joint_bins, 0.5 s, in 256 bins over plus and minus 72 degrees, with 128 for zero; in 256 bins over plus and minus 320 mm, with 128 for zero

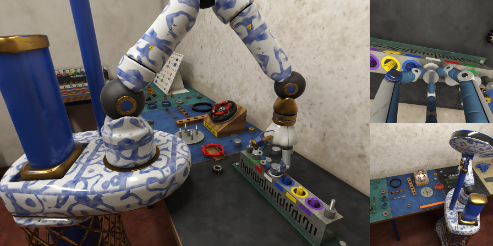R joints -22 36 -26 112 24 38 -108, 488 6 103, 0 -1 -100, 1 100 -1, 25, tips 0 -22 144, 18 10 144, -18 10 144. Torso joints 578. Base. Camera 216 -542 509, 0 91 -41, 100 -2 -4

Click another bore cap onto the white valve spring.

130 132 131 128 130 124 126 19 128 128 128 128 128 128 128 128 128 128 128 128 128
